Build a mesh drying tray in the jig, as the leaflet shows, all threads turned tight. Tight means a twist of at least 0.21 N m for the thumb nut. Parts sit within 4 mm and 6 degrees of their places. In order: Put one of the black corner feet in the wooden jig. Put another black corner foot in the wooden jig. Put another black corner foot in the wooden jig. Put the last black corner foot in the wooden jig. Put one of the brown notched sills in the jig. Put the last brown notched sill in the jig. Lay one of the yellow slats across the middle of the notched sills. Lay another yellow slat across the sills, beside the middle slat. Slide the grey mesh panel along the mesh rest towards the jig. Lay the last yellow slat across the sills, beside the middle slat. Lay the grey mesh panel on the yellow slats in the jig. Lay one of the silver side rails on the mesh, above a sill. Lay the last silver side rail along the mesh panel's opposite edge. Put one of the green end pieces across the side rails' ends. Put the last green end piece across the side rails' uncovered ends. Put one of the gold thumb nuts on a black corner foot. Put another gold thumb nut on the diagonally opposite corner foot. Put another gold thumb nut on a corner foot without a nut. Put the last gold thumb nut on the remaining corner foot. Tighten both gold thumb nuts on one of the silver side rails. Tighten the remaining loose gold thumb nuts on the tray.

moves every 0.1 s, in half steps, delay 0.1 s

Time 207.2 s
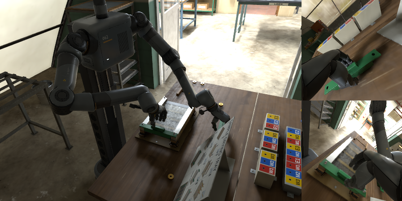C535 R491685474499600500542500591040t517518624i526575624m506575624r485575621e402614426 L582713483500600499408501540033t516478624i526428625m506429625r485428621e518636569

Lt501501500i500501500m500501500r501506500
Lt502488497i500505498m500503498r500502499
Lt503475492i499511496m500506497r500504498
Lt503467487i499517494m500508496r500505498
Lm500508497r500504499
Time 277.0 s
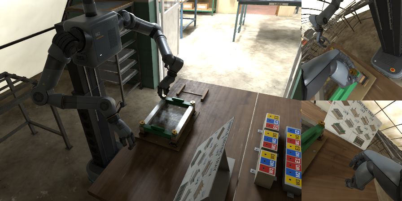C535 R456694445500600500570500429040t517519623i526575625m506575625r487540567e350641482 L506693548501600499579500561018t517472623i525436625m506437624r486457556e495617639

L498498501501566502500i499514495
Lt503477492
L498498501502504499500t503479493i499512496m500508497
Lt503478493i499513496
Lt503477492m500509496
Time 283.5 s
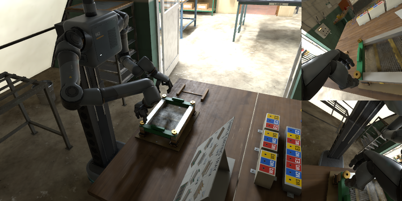C535 R472687484500600500446500584038t517519623i526574625m506575625r487540567e407618439 L505685548500600499400500491040t517482624i526425625m506425625r487459567e435653623

L500510500500492500500
L500506500
hold
hold
Lt500499500i500501500m500501500
hold
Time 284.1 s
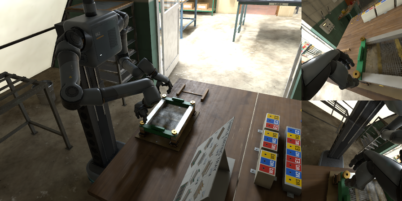C535 R472687484500600500446500584038t517519623i526574625m506575625r487540567e407618439 L506686548500600499402500483039t517481624i526426625m506426625r487459567e434654620

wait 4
R498508501499502503500 L503510501502500499500
R496516502 L505520502
R498524501500502500500 L503526501
R500526500t500502500i500497500m500496499 L500526500t500497500i500503500m500503500
R500520500t500508500i499492500m500491500 L500520500t500491500i499509500m500509500
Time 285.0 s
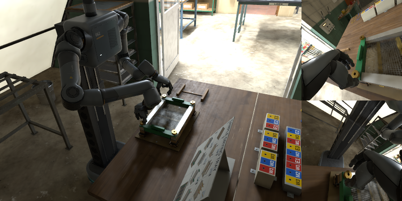C535 R472690484499600500447500585038t517519623i526574625m506575625r487540567e407619440 L506690548501600500402501483038t517481624i526426625m506426625r487459567e434654620

R500510500t500511500i499488500m500488500 L500510500t500488500i499512500m500513500
R500504500t500511500i499490500m500490500 Lt500497499i500502499m500502499
Rt500499500 L498502501t501488496i500504498m500504497r500500498
Rt500505499i500497499m500498499r500500499 Lt502477492i499509496m500508495r500500497
Rt502518494i499492497m500493496r500500497 Lt503470489i499514496m500513495
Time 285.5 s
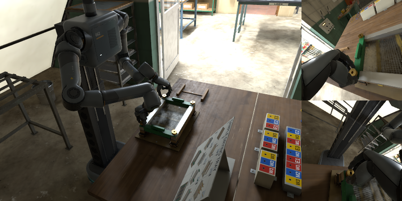C535 R472693484500600500447500585021t517526624i525564625m506563625r487540567e408620441 L506693548501600500402501483022t517473623i525434624m506434624r487459566e434654620

Rt503530489i499487495m500489494 Lt503473490i499514496r500500497
Rt504531488i499485495m500487494r500500497 Lt503472489i499515495m500513495r500500497
R500500500500508500500t504531488i499483494m500485494r500500497 L503500501501506502500
R498500501500544500500r500500497 L501500502501544502500r500500497e524486553
R498500501500584500500r500500497 L501500502500586500500t504472489
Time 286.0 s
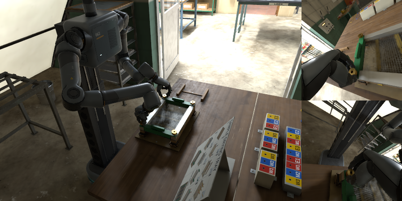C535 R472693484500600500449500586018t517529623i525564625m506563624r487540563e407621441 L506693548500600500401500484018t517470623i525435624m506436623r487459561e434654621

R500500500500604500500t504530488r500500497e409488487 L499500503498604501500e565448615
R500500500500608500500t504529489i499485495m500486494 L499502503498608501500r500499498
R499500498499610498500t504528490r500501497 L501502502498610501500
R499502498499610498500t505527490i499486495m500487494 L500502500499610503500
R499500498499606498500t505526490e409520532 L500502500499608503500r500499498
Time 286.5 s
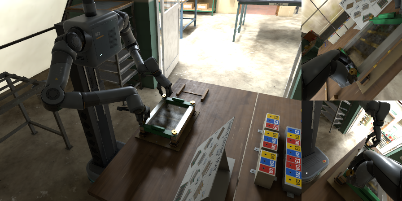C535 R472693484499600500537501593018t515528623i525564625m506563625r487541559e385618439 L506693548501600500427500569018t517470623i525435624m506436623r487459558e453639648

R499500498500602500500t505525491r500501499 L500502500499604503500
R497500499499598498500i499487496m500488495 L501502502499596503500
R497500499499594498500e429590613 L502502504501592502500
R496500497499594498500 L503502505501592502500
R496502497497598499500 L502502504499594503500
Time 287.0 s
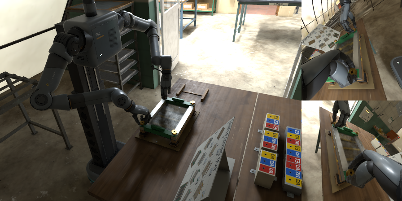C535 R472693484499600500594501533018t516528623i525564625m506563624r487542557e363632456 L506693548501600501505499600018t517470623i525435624m506436623r486458556e488612651

R499502498497602499500t504524492r500501500 L499500503500600504500
R497502499498604501500i499486495e516560650 L499500503500604504500
R496502497498608501500t502515496i499491497m500493497 L500500500501608502500t502483495i499509498m500508498
R496502497496610502500t500503500i500498500m500499500r500499500e559534616 L500500500501608502500t500497500i500502500m500502500
R496502500496576502500t499500500i500501500m500501500 L500500500501576502500t500501500i500499500m500499500
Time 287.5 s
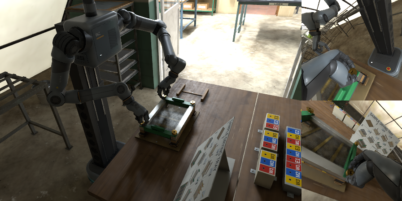C535 R472693484500600501577500436019t518528623i525564625m506563624r486543557e363651496 L506693548501600499588499547018t517470623i525435624m506436623r486458556e502611634

R497502499498494501500t499499500i500502500m500502500e496498482 L500500500503496501500t500501500i500499500
R497502499501424502500t500499500i500502500m500502500e454480411 L498500501502426499500t500501499i500498499m500498499
R496498500500396500500t500498499i500502500m500503500 L496500502501400497500t500501500i500498500
R498496501500392500500t500497499i500503500m500504500 L498500501499396498500t500501500i500498500
R503498501500392500500i500502500e487432346 L502500499499396498500i500499500
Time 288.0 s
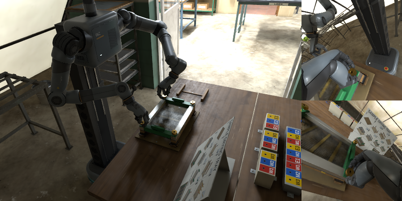C535 R472694484499600500579501439024t517526624i525568625m506565625r487542557e361649489 L506693549500600501587499550024t517473623i525433624m506432624r486458556e501611636

R504498500502396499500t500499500i500501499 L502500499500400500500i500502500e447498564
R503498501503400501500 L501500497497404499500m500501500e431526559
R503496501503404501500i500500499m500501500r500499504 L499498498497408499500
R501496502502406499500i500499500r500499505 L496496497496410497500m500501500e403570534
R502496499502404499500r500499505e582416417 L498496496496408497500i500502500
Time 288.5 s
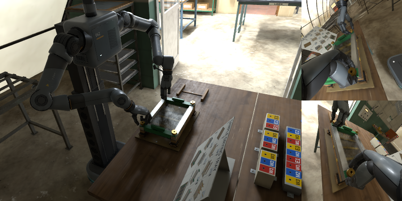C535 R472694484499600499592501539030t517523623i526571624m506569625r487542557e367627450 L506693549500600502505498600025t516474623i525432624m506432624r486458556e486613652

R501498497501400502500r500500506 L502498499499402498500
R501498497501396502500t500500501r500499505 L502498499499398498500
R502496499503394501500 L502498499500398496500i500501499
R501496502503394501500i500499500m500498500r500500502 L502496499500398496500i500499500m500499501r500502507
R501496502503394501500t500505500i500496500m500495500 L500496500501396497500t500496500m500503501r500502511
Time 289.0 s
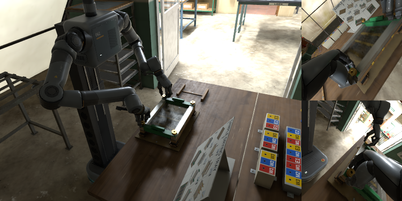C535 R472694484500600499523501597030t517523624i526570625m506569625r487540566e390615436 L506693548499600501425499566024t516474623i525433624m506433623r486458556e453640647

R501498502502396504500t500506500i500496500m500495500 L500498500499400498500t500501501i500498501
R501498502501428502500t500506500i500495500m500495500 L499498498499432498500m500504500
R503498501501470502500t500500499i500495500m500500499 L501498497501472497500m500505500r500500501
Rt500502499i500499500m500499499 L499498498t501490498i500505499m500504499r500500499
Rt501512497i500496499m500494498r500500499 Lt502481495i499509498m500507497r500500497
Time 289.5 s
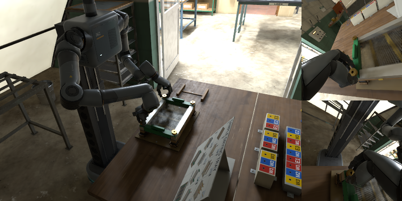C535 R472693484499600500454500589022t517527624i525565625m506565625r487541567e407617439 L506693548500600500400500503025t516475624i526431625m506436625r487460567e436652627

Rt502523493i499491497m500489496r500500497 Lt502484495i499507498m500505497
Rt502525492i499490497m500489496 Lt502483495i499507498m500508496r500500497
Rt502524492i499489496m500489495r500500497 Lt503480493i499510497m500510495r500500497
Rm500488495r500500497 Lr500500497
R499500503499514498500t503524492r500500497 L500500500498512501500t503479493i499511497m500510496r500500497
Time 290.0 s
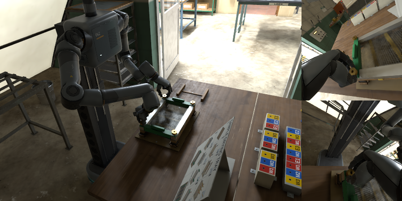C535 R472693484499600500453500588019t517529623i525564625m506564624r487541564e408617439 L506693548500600501400500502019t516471623i525434624m506437624r487460563e436652627

R498500501499552498500t503525491r500500497 L500500500498550501500r500500497e534476561
R498500501500588500500m500488495r500500497 L501500502500586500500
R500500500500602500500t503526491i499489497m500487495 L500500500500600500500t503478493m500510496r500499497
R499500498499606498500t504529489i499487496m500486494r500501497 L500502500498600501500t503475491i499513496m500512495
R499500498499604498500t504532487i499486495m500484493 L500502500499598503500t504472490i499514496m500513495e618410571
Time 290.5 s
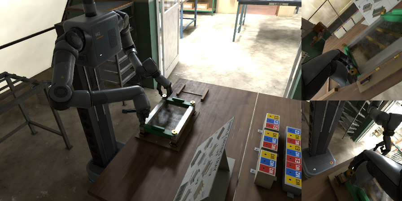C535 R472693484499600499507501600019t516529623i525564624m506564624r487541559e394616437 L506693548501600501416500554019t516471623i525434624m506437624r487459559e447644643

R500500500501600497500i499485495 L498502501501596502500t504470488i499515495m500514494r500499499
R500500500501598497500t504531488r500501499e416528533 L498502501501596502500
R500500500501596497500 L499502503499592503500i499516495r500499499
R498500501499596498500 L500502504499588503500
R497500499499594498500t504529489i499487496m500485494r500501500 L500502504502586504500e589436463
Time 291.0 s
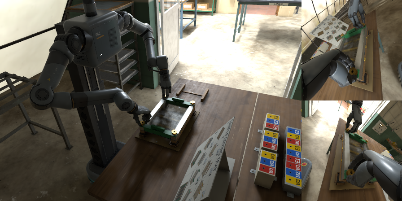C535 R472694484499600500585501553018t516529623i525564624m506564624r486542557e371620443 L506693548501600500491500600018t516470623i525434624m506437624r486458557e481617653

R498500496499598498500 L500502504502590504500
R498500496497604499500t504527490m500486494 L499500503500598504500
R499502498496606502500 L498500501500602504500
R497502499496606502500t503525491i499487496 L498500501501602502500t504473490i499516495m500513494
R496502497498606501500t501512497i500494499m500494498 L499500503501602502500t502487496i499508498m500507497
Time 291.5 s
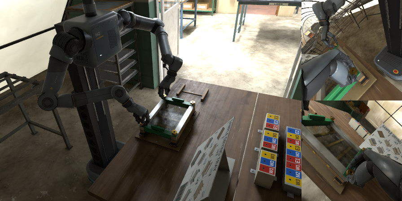C535 R472693484500600501593501463018t517529623i525565625m506564624r486543557e360645478 L506693548501600500570500571018t516470623i525433624m506437624r486457556e499610640

R495502498498604501500t499500500i500501500m500501500e558536614 L499500503503602501500t500501500i500500499m500501500
R495502498498550501500t499499500e531514536 L499500503503550501500i500499500m500499500
R499502498498464501500t499499500i500501500m500502500 L499500503503468501500t500501500i500499500
R499500498498410501500t500499500i500502500m500502500e450466393 L496500502502414499500t500501499i500498500m500499499
R497498499500394500500t500498499i500503500m500504500 L495500503502398499500t501502500i500497500m500498499
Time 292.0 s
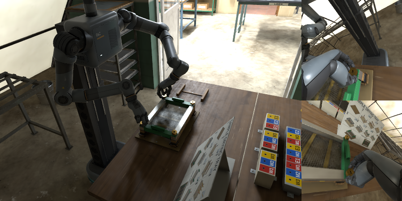C535 R472694484499600501563501423023t517526624i525567625m506565625r486543557e366652495 L507693548500600500596500530022t516472623i525432624m506434625r486457556e504612629

R500496500500392500500t500497499i500504499m500504500 L498500501502398499500t501503500i500498500
R503496501502390499500e496418346 L500502500502398499500i500501500
R504498503502394499500 L502502499499400498500t500501500e443504561
R503498501502400499500i500499500r500498504 L499502498497406499500e427530556
R501496502503404501500r500499505 L496500497497410499500i500501500
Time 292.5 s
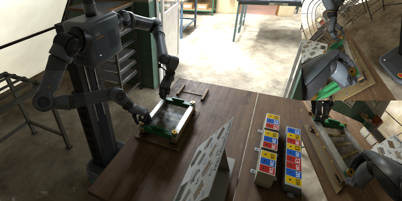C535 R472694484499600499600501510030t517523623i526571624m506570625r486543557e362634458 L507693549500600502533498595027t516475623i526430624m506432624r486457556e492610648

R500496500503408501500t500500501r500499505 L496498497499412498500e398580528
R501496497503408501500r500499505e584418430 L498498496498410496500t500501500r500501502
R500498496503404501500r500499505 L502500499498404496500m500499500r500501505
R501496497502400499500t500501500r500499504 L502498499499402498500i500499500m500499500r500503506
R502494499502396499500 L500498500501398497500m500499501r500502506
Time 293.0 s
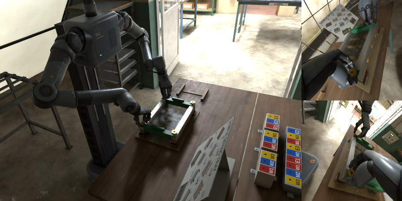C535 R471694484499600499556502583030t517523624i526570624m506570625r487541564e383612436 L506693548499600500452500588027t516476623i526431624m506432624r487458558e465631653

R501494502503394501500t500503500m500498500 L501498502501396497500t501499500i500501500m500501501r500501506e388582417
R501496502504394503500t500506500i499494501m500495500 L501498502501396497500t501493501i500504501m500504501
R503496501503398501500i499491501m500495500 L503498501501400497500t500491500i500504500m500505500
R503496501503432501500t500500499i500495500m500495500 L501498502501434497500t500496500i500505500m500505500
Rt499502499m500499499 L499498503501474497500t501496499m500503499
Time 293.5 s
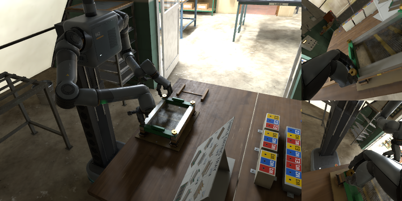C535 R471694484500600500464500593023t517527624i525565625m506566625r487540566e406614437 L506693548500600500401500514022t517472624i525433625m506434625r487460566e438651631

R501498502500494500500t500513497i500494498m500495498r500500499 L500500504t502484495i499509497m500508496r500499498
R501498502t502526492i499488496m500490496r500500497 Lt504472490i499513496m500513494r500500497
Rt503534487i499484494m500486494 L501498502500498500500t505468487i499516495m500514494
Rt503532487m500485493r500500497 Lm500514494r500500497
Ri499484494r500500497 Lm500515494r500500497
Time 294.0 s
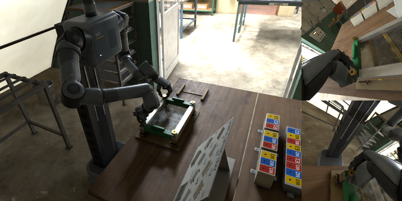C535 R472694484499600500453500588018t518529623i525563624m506565624r487540564e409615438 L506693548500600500400500503018t516470623i525435625m506436624r487460564e436652627

L501500502i499517494r500500497
R501498502500514500500i499485495m500484493r500500497 L501500502500512500500i499516494r500500497
R500500500499554498500 L501502502500550500500t504471489m500514494e534476559
R500500500499588498500t503529488m500485493r500501497 L499502503501584502500t504472489i499515495r500499497
R500500500500602500500t502528489i499486495m500485494 L499500503501600502500m500513494
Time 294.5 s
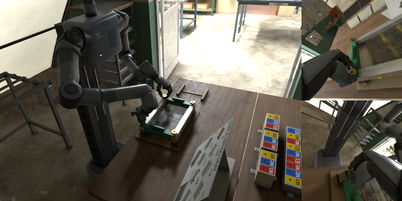C535 R472694484499600500470500595018t517530623i525563624m506565624r487540560e405614437 L506693548501600500402501519018t517470623i525435625m506436624r487460559e438650632

R500500500500604500500t502526490m500486494r500501498 L501502502498602501500t504473489i499514495e600424591
R502500499499602498500t503527490r500501498 L501502502498598501500t504473490r500499499
R502500499499600498500i499487496e410514517 L501502502499596503500m500512495
R500500500499596498500r500501499e408544539 L501502502499594503500t503473490r500498499
R499500498501594497500t503526490 L501502502501590502500
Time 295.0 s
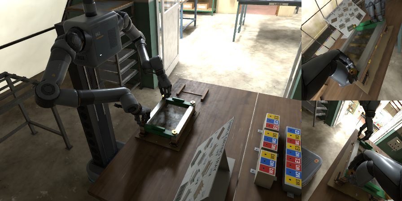C535 R472694484499600499560501580018t517530623i525563624m506565624r487542557e382613436 L506693548501600500456500590018t517470623i525435624m506436624r487458557e466629653

R499500498499592498500 L501502502501588502500t503472489i499515495m500513495
R499500498500592500500 L502502504502588504500e593432463
R500500496497596499500 L503502505502590504500
R497500495497602499500t503525491i499488496m500486494 L501500502499596503500
R497502495498606501500 L501500502499600503500
